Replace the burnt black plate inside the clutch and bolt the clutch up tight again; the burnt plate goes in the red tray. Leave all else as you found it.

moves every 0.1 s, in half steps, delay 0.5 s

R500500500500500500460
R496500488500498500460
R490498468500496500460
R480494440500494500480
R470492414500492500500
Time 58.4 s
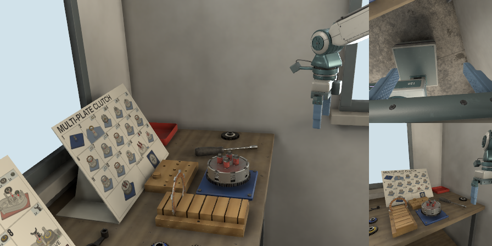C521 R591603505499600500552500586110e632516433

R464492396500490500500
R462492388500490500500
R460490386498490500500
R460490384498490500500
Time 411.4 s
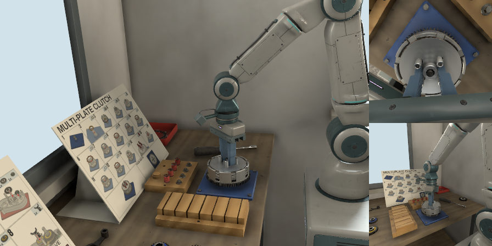C521 R521628495500600500450500587025e591517491

hold
R500500500500500500511
hold
hold
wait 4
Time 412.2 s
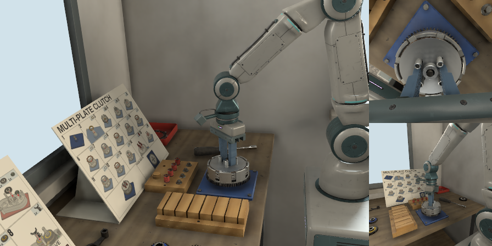C521 R521628495500600500450500587036e591517491

hold
hold
R500498498
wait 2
R500496500
R500478500
R496458502500500500489
R482456508
R460468516
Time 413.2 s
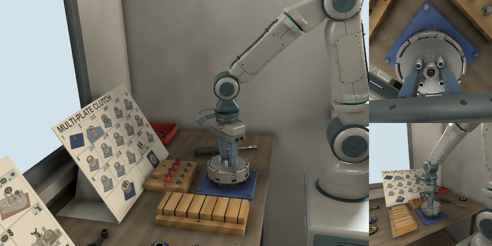C521 R521628494500600500450500587036e591517491

R428494528
R400518538
R384532544
R382534544
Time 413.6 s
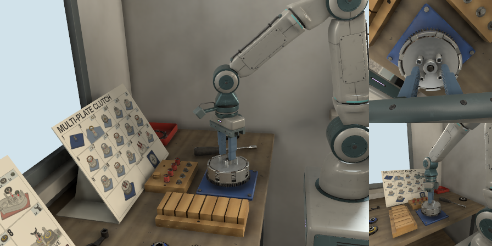C521 R520622495500600500450500587036e594516490

R392530540
R410530534
R444530522
R474530510
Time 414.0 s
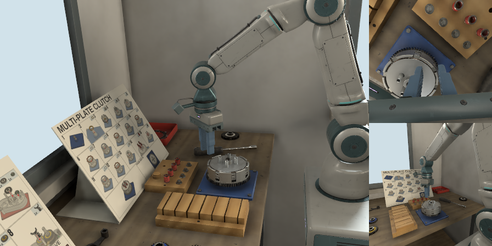C521 R503622501501600499450501587025e581519493

R492518502
hold
R500500500
hold
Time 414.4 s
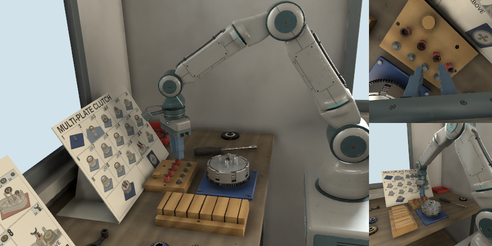C521 R481628509501600499450501587025e560528499

R500502500
R500510502
R500518502
R500522502
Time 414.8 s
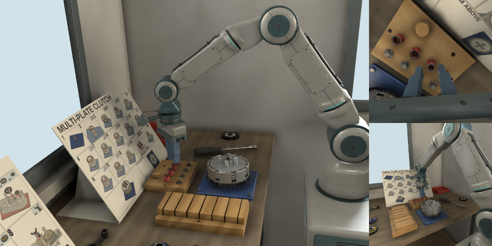C521 R479631509500600500450500587025e556531500

R500520500
hold
R500502500
R500500500502500500487
hold
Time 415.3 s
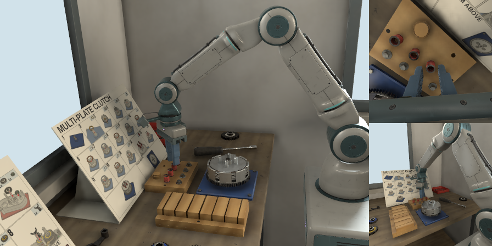C521 R479633509500600500450500587025e555532500

R500500500500500500500
R500500500498500500494
R500500500500500500494
hold
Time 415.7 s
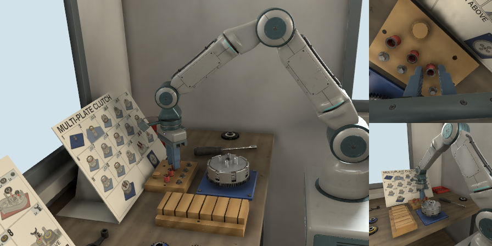C521 R479636510500600500450500587025e554532501

hold
R500480500
R502456500
R518438494
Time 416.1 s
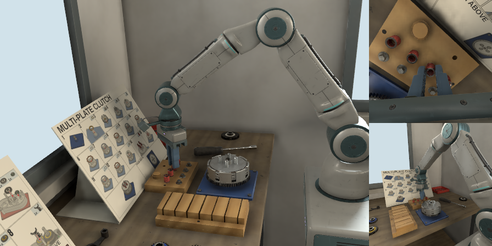C521 R479636510500600500450500587016e554532500

R538436486
R568446474
R596460464
R610468460
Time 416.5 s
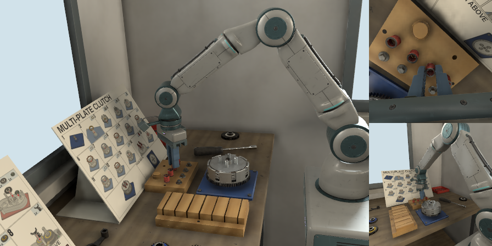C521 R479635510500600500450500587016e554532500

R614470458
R612474458
R606476460
R586490468
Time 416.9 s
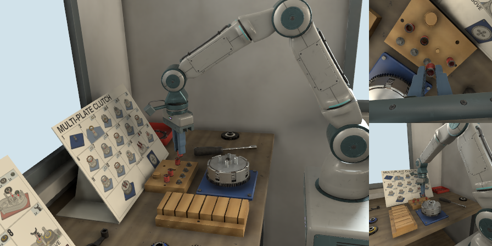C521 R487622507500600500450500587016e566525497

R564506476
R536522486
R516526494498500500500
R504520498
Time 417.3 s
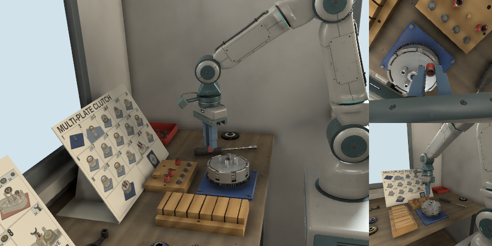C521 R512616498500600501450499587016e589517491

hold
hold
hold
hold
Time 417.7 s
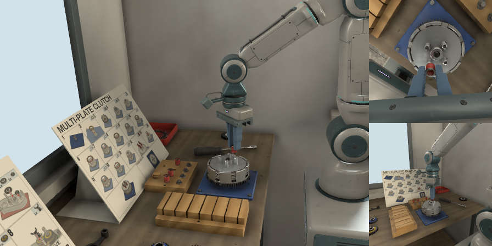C521 R526616493500600501450499587016e603515488

R498500502
R498504502
R498508500
R500510500
R500512500
R500512500
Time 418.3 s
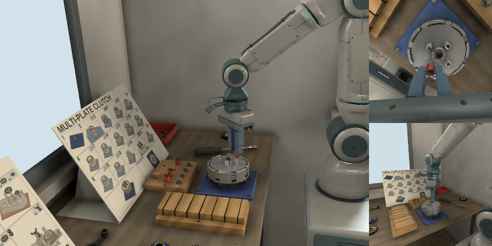C521 R527619493500600500450500587016e602516488

R500510500
R500510500
R500512500
R500512500
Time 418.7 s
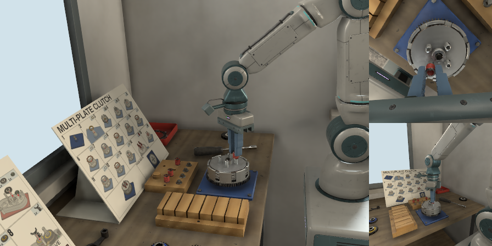C521 R526621493500600500450500587016e601516489

R500510500
R500508500
hold
R500500500
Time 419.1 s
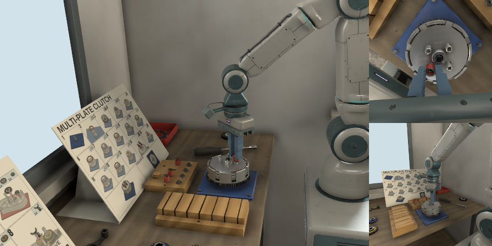C521 R526624493500600500450500587016e599516489

hold
hold
hold
hold
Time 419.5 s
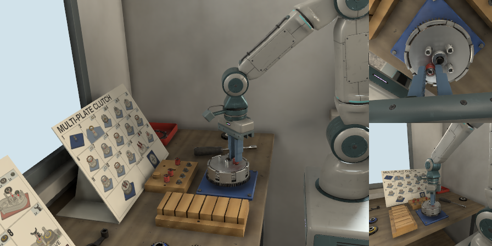C521 R526625493500600500450500587016e598516489

hold
R500500500500500500510
R500500500500500500509
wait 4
R498482500
R494464500
R478464500
R454478500
R424500500
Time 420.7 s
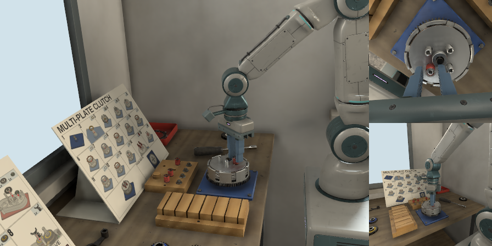C521 R526625493500600500450500587025e598516489

R400516498
R386526498
R384526498
R384526498
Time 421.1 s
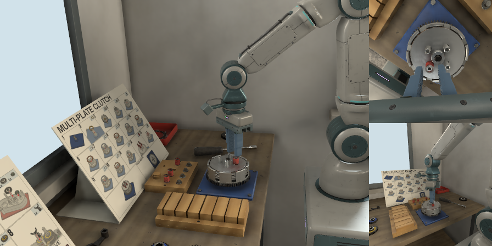C521 R524619493500600500450500587025e599516489

R386526498
R402524500
R422522500502498502500
R452524500
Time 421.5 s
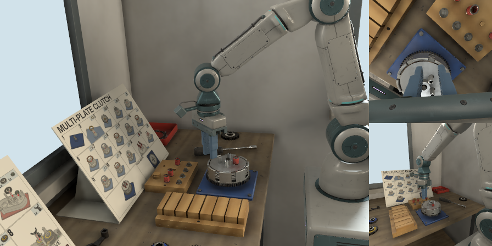C521 R504621492500600500450500587025e580519492

R478526500
R494514500
R500504500
hold
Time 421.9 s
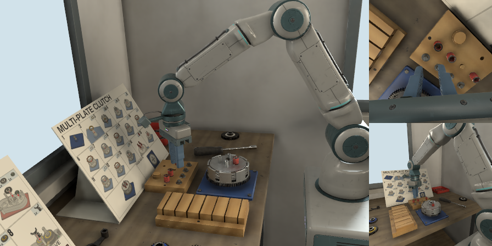C521 R481627491501600500450501587025e559528494

hold
R500510500
R500520500
R500524502
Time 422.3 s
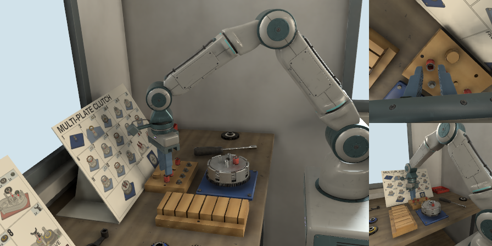C521 R474631491500600501449500586025e552533494

R502520500
R502512500
hold
hold
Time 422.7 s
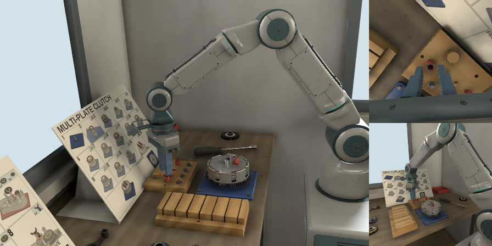C521 R474632491500600501449499586025e552533494

R500498500498500500487
hold
hold
R500500500500500500494
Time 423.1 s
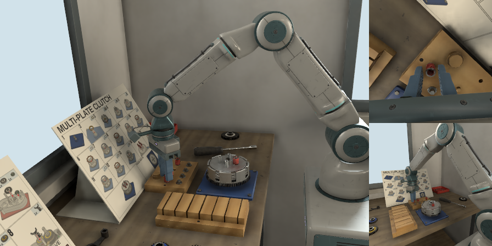C521 R474636491500600501450499586025e550534495

hold
R500500502500500500494
hold
R500500500
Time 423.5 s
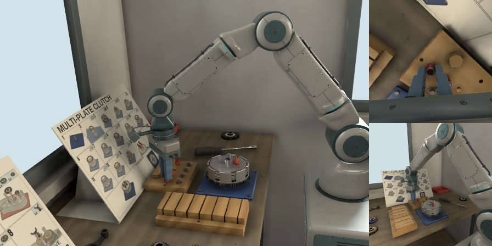C521 R474636491500600500450500586016e550534495

hold
R500496500
R500474500
R502450500
R518438498
R542440498
R582450496
R614464492
R630472488
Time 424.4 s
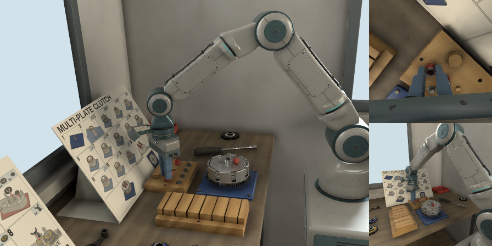C521 R474634491500600500450500586016e551533495

R632474488
R616478492
R594486494
R558506496
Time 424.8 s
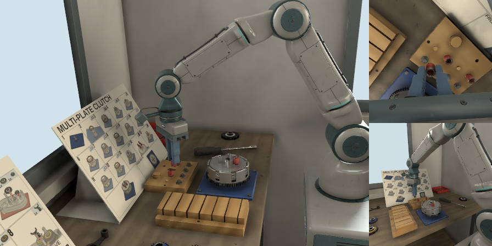C521 R487621491499600500449500586016e570523493

R530522498
R510518498
hold
R500500500
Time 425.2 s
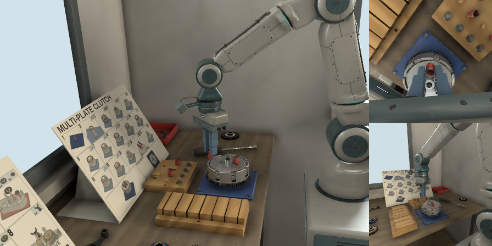C521 R511616489499600500449499586016e589517490

hold
hold
hold
hold
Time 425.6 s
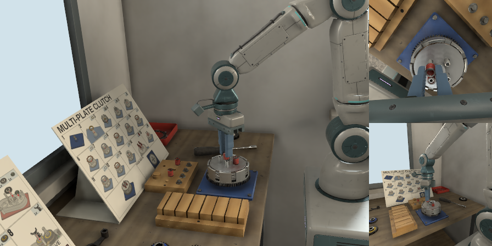C521 R519619489500600500449500586016e595516489

hold
R500504500
R500508500
R500510500
R500510500
R500512500
R500512500
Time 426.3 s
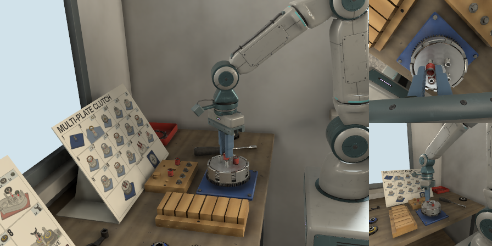C521 R519619489500600500449500586016e595516489

R500512500
R500510500
R500510500
R500510502
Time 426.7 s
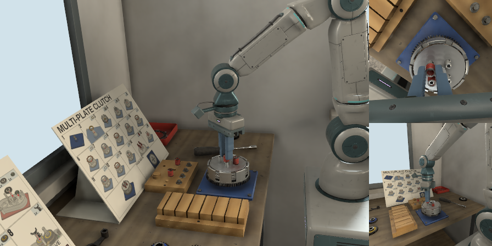C521 R519621489500600500449500586016e594516489

R500508502
R500504500
hold
hold
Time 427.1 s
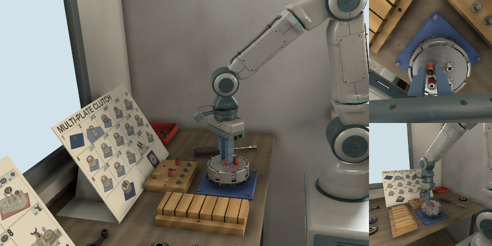C521 R519624489500600500449500586016e592517490

R500502500500500500510
R500502500500500500509
R500500500
hold
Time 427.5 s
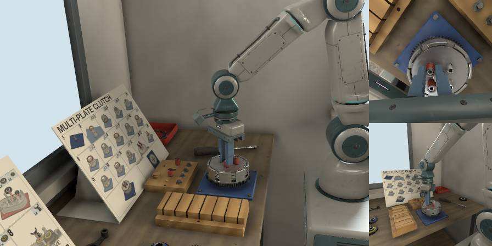C521 R519625489500600500450500586016e591517490

hold
hold
R498480502
R494462506
R476466520
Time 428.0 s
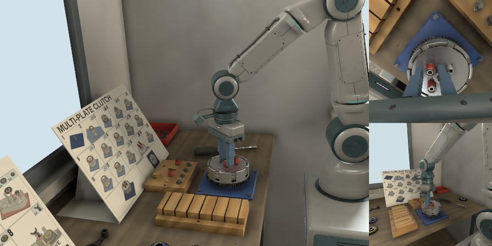C521 R519625489500600500449500586025e591517490

R454488538
R428510560
R412522576
R402530582
R402530582
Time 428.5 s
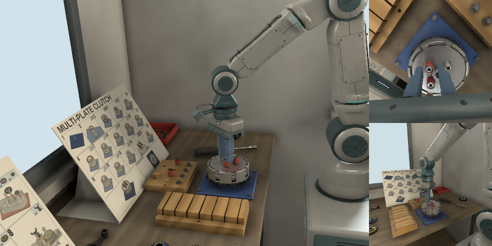C521 R518621489500600500449500586025e593516490

R412528574
R426526562
R452528538
R478528518
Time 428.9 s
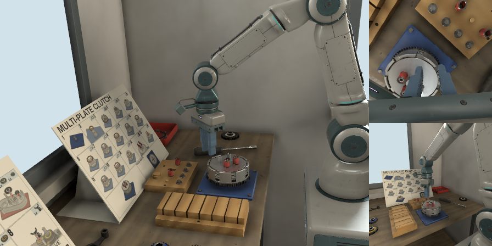C521 R504621501500600500449500586025e580519494

R494516506
hold
hold
hold
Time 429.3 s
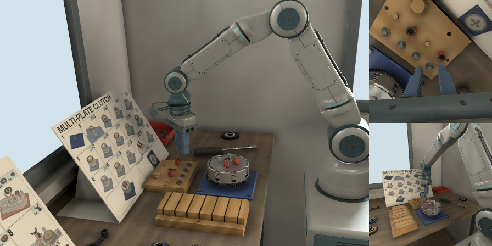C521 R485627516500600500449501586025e561528502

hold
R498510500
R498522502
R500526502
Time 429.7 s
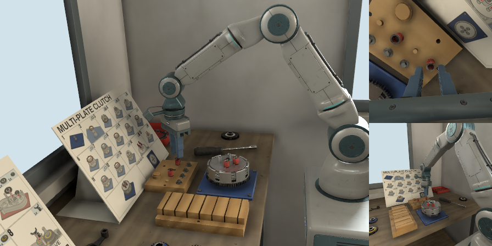C521 R482631519500600500450500586025e557531504

R502520500
R500510500
R500504500
R500500500
R500500500500500500487
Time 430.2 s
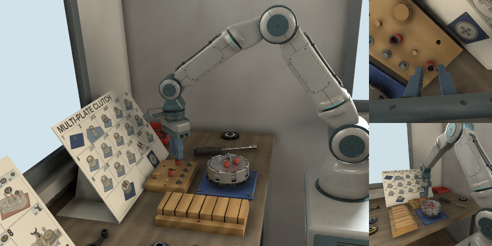C521 R482633519500600500449500586025e556531504

hold
hold
R500500500500500500494
hold
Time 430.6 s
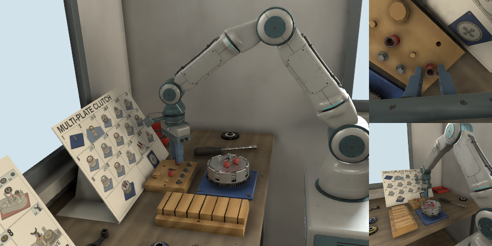C521 R482636519500600500450500586025e555532504

R500500500500500500494
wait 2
R500476500
R504452498
R524440488
R548444476
R582452462
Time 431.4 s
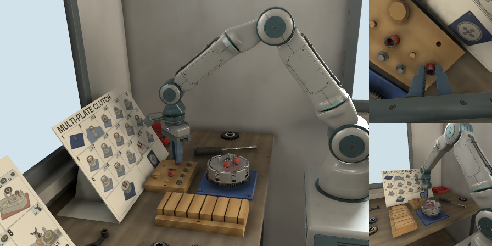C521 R482636519500600500450500586016e555532504

R606460450
R616464444
R614466446
R596476454
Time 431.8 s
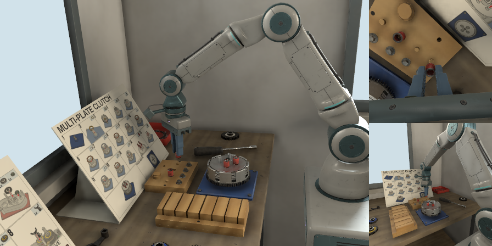C521 R484628518500600500450500586016e560529503

R576488464
R546508478
R522522490
R506518496
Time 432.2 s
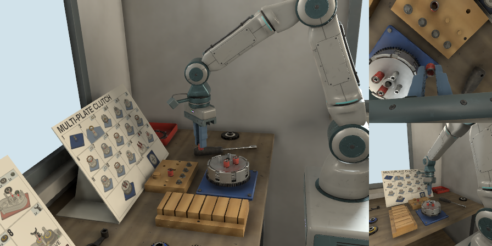C521 R505619508499600500449499586016e581519495

R502506498
hold
hold
hold
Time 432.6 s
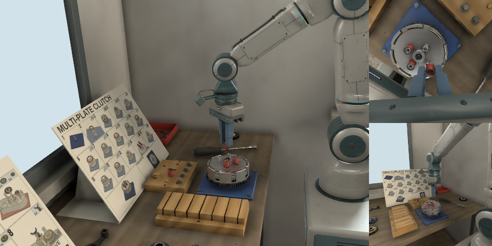C521 R521617501499600500449499586016e597516490

hold
R498502500
R498508500
R500510500
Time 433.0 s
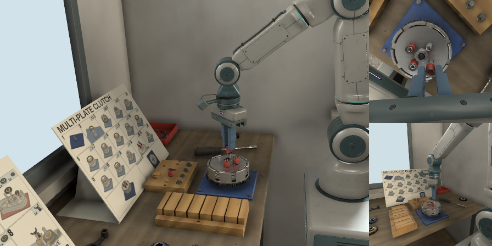C521 R522619500500600500449500586016e597516490

R500510500
R500510502
R500512502
R500512500
R500512500
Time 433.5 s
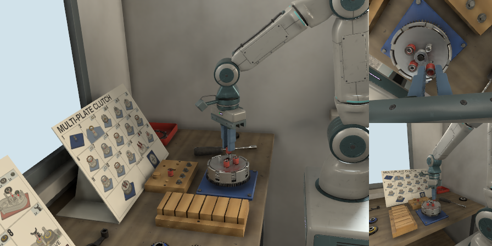C521 R522620500500600500449500586016e596516490

R500512500
R500510500
R500510500
hold
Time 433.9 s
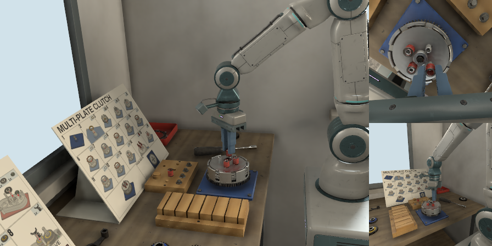C521 R522622500500600500449500586016e595516491

hold
hold
hold
hold
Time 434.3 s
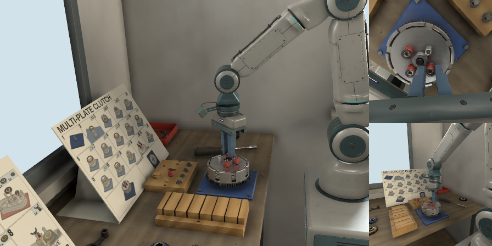C521 R522625500500600500450500586016e594516491

hold
hold
hold
R500500500500500500510
R500500500500500500509
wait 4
R498480500
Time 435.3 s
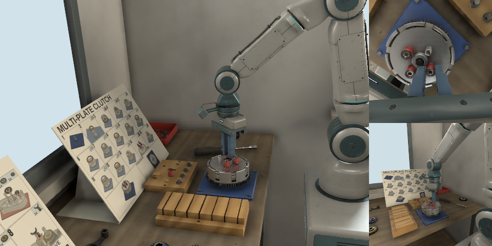C521 R522625500500600500449500586024e593516491

R492462502
R472468502
R444488502
R412510502
R388522502
R376530502
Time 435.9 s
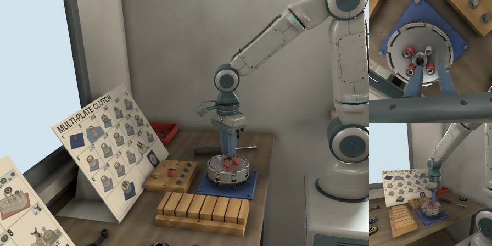C521 R522622500500600500449500586025e594516491

R376532500
R390528500
R410526502
R442526500
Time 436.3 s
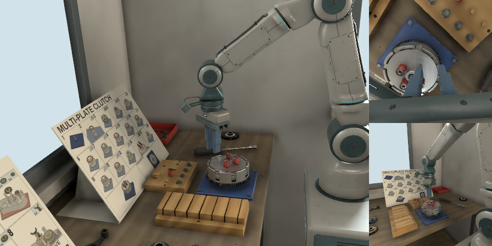C521 R507621501500600500450500586025e586518493

R472526500
R492516500
hold
hold
